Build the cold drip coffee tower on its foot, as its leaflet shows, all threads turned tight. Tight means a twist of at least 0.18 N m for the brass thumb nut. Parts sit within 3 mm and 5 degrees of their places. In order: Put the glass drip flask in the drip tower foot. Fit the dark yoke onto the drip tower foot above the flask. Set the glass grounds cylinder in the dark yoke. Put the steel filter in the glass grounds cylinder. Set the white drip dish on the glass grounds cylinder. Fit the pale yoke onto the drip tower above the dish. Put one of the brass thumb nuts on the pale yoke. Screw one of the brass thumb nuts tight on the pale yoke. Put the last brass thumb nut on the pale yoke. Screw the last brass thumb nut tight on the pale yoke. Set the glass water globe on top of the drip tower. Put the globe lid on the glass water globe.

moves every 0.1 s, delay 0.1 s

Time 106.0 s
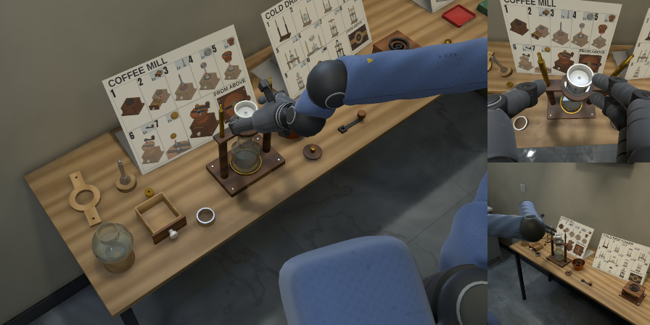C554 R502743463460567563583498555066t500455676i515543678m485544679e643664430

hold
hold
hold
R498498498
hold
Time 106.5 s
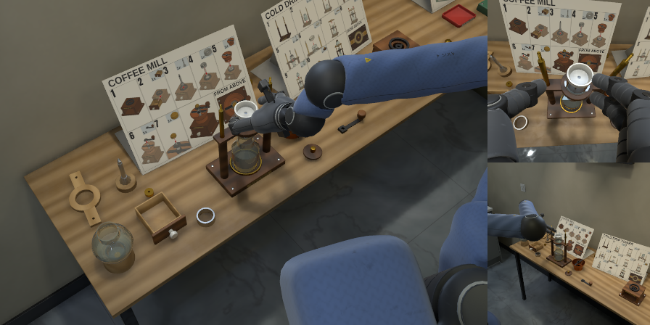C554 R502743463461567563584498555066t500455676i515543678m485544679e641663431

hold
hold
Rt500497501i500503501m500502500
Rt500486504i500514503m500513503
Rt500473504i500528503m500524503
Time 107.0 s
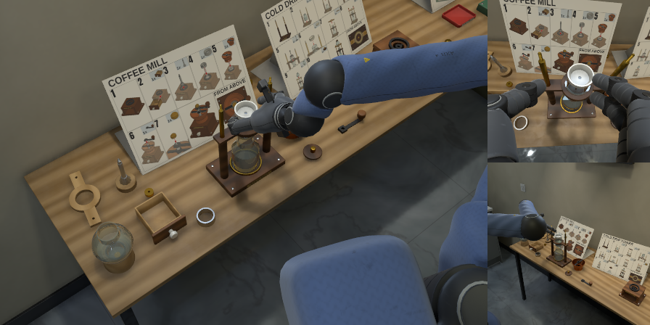C554 R502743463461567563584498555069t500454677i515545679m485545679e641663431

Rt500462501i500540500m500538500
Rt500469498i500529498m500534497
Ri500520496
Rt500490496
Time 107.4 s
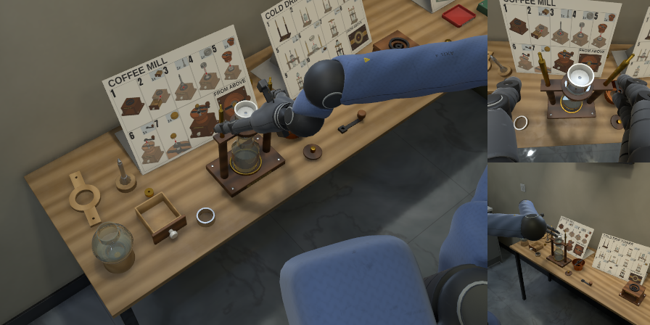C554 R502743463461567563584498555148t500414679i515584680m485585680e641663431

Rm500503499
Rt500497498
R496499497499501501500t500508500i500492500m500492500
R489499494498502502500t500513501i500488500m500488500
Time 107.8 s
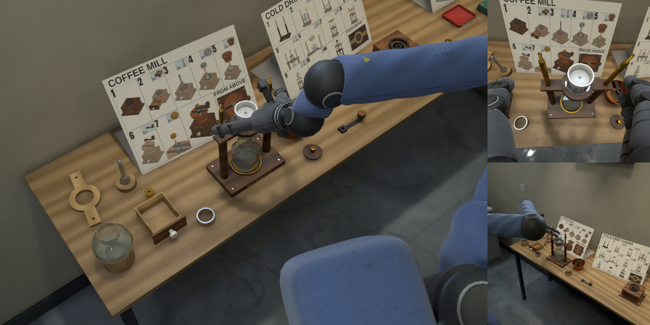C554 R502743463461567563584498555152t500408676i515590678m485590679e641663431

R479500491495506504500t500512500i500489499
R468501488491511507500t500509499i500490499m500491499e456487521
R458503486488515510500t500506499i500489499m500490499e443482524
R453504484486519513500t500506500i500488500m500490499e438484523
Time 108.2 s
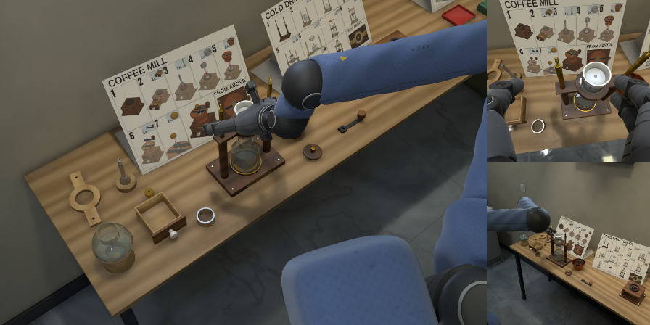C554 R492744460462570561589510545129t500423677i515574678m485575679e629659437

R452504483485522516500t500506500i500487500m500489500e438489520
R455505484484523517500t500507500i500487500m500488500e446494515
R457506485484523518500t500508500i500487500m500487500e452497511
R459507487484524518500t500508500i500487500m500488500e457502509
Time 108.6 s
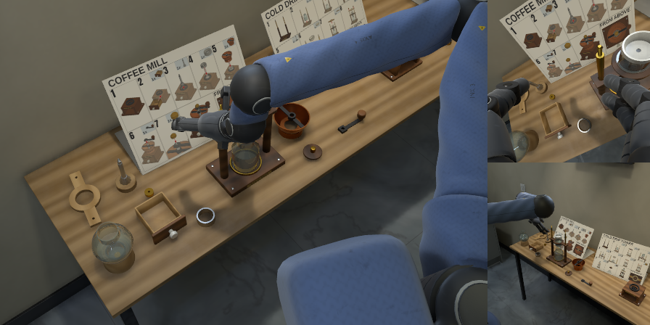C554 R473746454464574556592537510106t500431677i515558678m485561678e603653445

R460508488484524519500t500509500i500487496m500488500
R461508488484524520500t500509500i500488491m500488495
R463511489485525519500t500509500i500487484m500488490
R463511490484525520500t500510500i500488486m500487483
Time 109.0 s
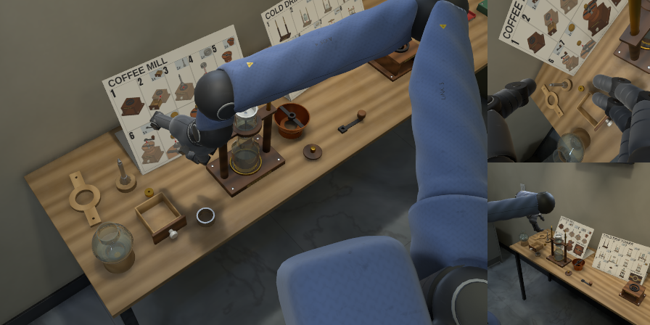C554 R456751449462577552575558469079t500442677i515541671m485545675e585655448

R463512490484525520500t500510499i500489492m500489487e474517504
R465513491484525519500t500512492i500491497m500489492e476517503
R465514492483526518500t500512487i500495500m500491498e475517502
R466515493482526517500t500512484i500496500m500494500e475521502
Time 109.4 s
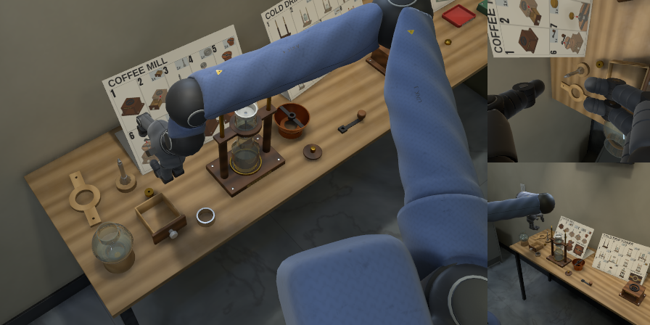C554 R441757446460578548540562432051t500456672i515528660m485530660e571660450

R466514493482526515500t500511489i500498500m500497500
R466515493481527513500t500508495
R466516494481527511500t500507499
R466516495481528510500t500498503m500499500
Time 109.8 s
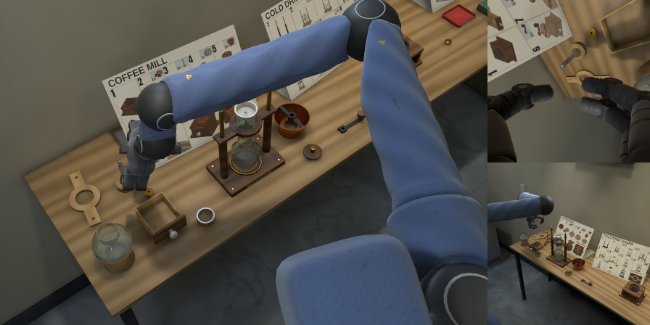C554 R427764443462582542497544410034t500469659i515526660m485526660e558668450

R465517495480528507500t500496502i500498499m500497499
R465517496480528505500t500503499i500500499m500499500
R463518496480529502500e453513491
R464519497481529500500i500501500m500501500
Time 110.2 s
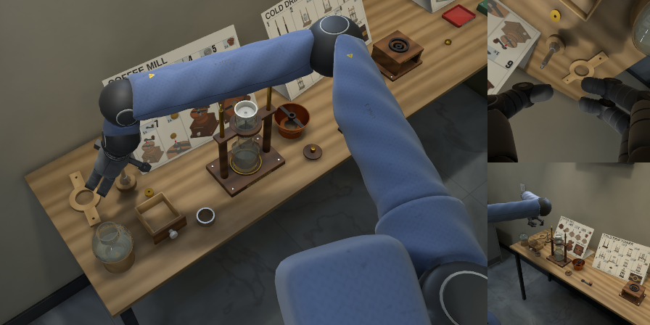C554 R412772442469590531456515412033t500470660i515525660m485525660e542676448

R463519498482529498500e443491484
R463521500483529495500e438487479
R462518503485528494500e435499475
R463523503486527493500
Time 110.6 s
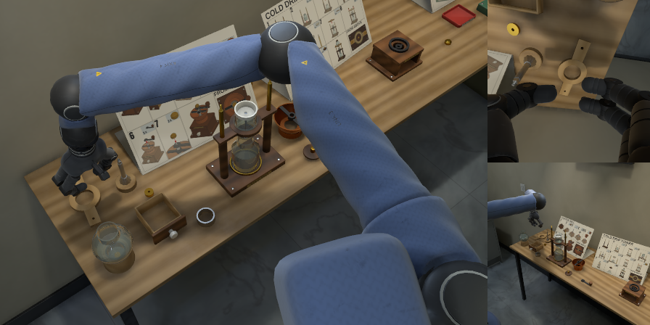C554 R397781441484597516423498436030t500473659i515526660m485525660e518674441

R465524506488525493500e433509465
R467523506491522494500e433498461
R471520505494518495500e438500460
R479516502496513497500e454506467
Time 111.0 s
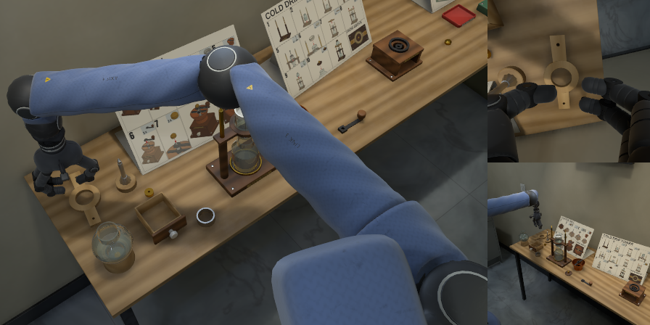C554 R383792444498600503406499467030t500473659i515526660m485525660e492677427

R486511501498508498500
R495504501
hold
hold
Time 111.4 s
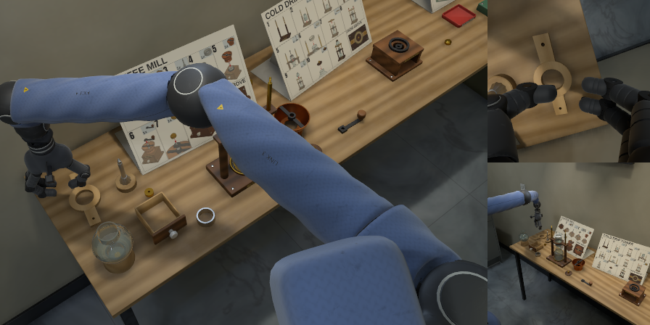C554 R378796445501600499403501477030t500473659i515526660m485525660e479679416

hold
hold
hold
R501500498
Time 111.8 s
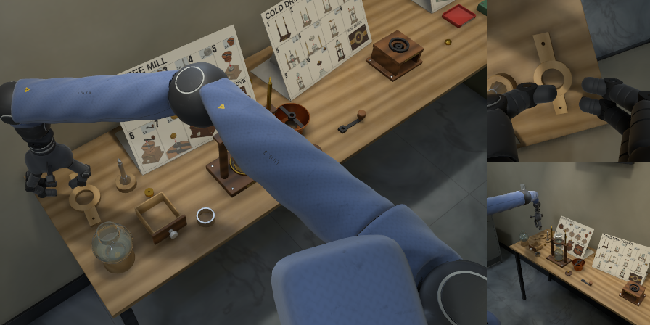C554 R378796445500600500403500476030t500473659i515526660m485525660e479679417

hold
hold
hold
R501504501
